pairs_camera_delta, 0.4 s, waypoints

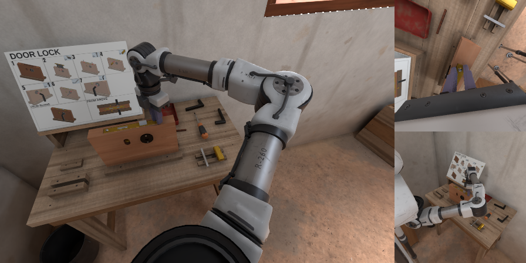R -147 -46 631, 0 68 73, 78 46 -43, 16. Base. Camera 639, 0 -69 -73

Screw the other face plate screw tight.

position x=+0 y=+0 z=+0 rotation rx=-0.1 ry=-8.4 rz=-9.0 grip=-16 | base forward=+0 left=+0 turn_left=+0.0
